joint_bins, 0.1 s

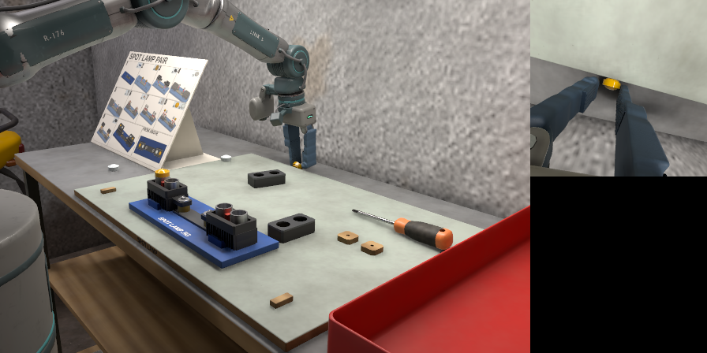R joints -1 64 51 -1 56 6, 809 8 23, 15 -1 -99, 8 100 0, 32. Torso joints 133. Base. Camera -69 -811 362, 65 69 -30, 73 -68 0

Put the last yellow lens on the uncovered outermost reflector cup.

128 128 128 128 128 128 91 128 128 128 128
